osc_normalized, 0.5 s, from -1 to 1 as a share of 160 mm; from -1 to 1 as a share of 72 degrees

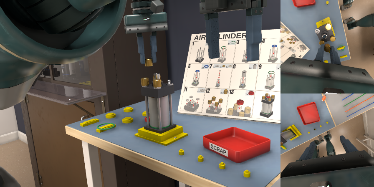R 364 -249 250, 1 -1 -100, -24 -97 0, 82. L 451 60 220, 0 0 -100, -82 57 0, 20. Base. Camera -113 -530 310, 65 73 -22, 73 -68 -8

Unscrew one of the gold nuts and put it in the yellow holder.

[0.000, 0.000, 0.000, 0.000, 0.000, 0.000, -0.49, -0.156, 0.458, -0.383, 0.005, -0.008, -0.657, 0.73, 0.000, 0.000, 0.000]
